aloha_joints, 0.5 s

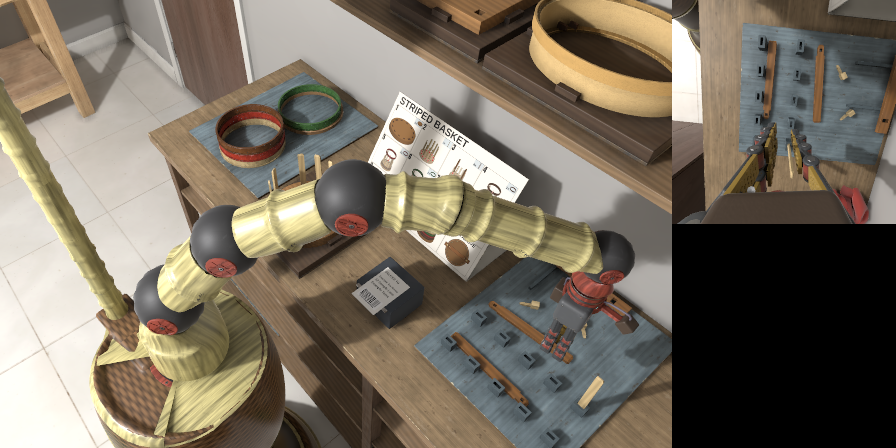R joints 48 37 14 62 0 67 -140, 521 -549 194, -1 1 -100, 100 3 -1, 22. Torso joints 205. Base. Camera -149 -652 1223, 44 47 -77, 70 -71 -3
[0.841, 0.653, 0.245, 1.079, -0.001, 1.169, -2.446, 0.17, 0.205, 0.000, 0.000, 0.000]

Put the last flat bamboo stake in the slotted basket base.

[0.909, 0.925, 0.118, 0.765, 0.003, 1.320, -2.377, 0.17, 0.205, 0.000, 0.000, 0.000]
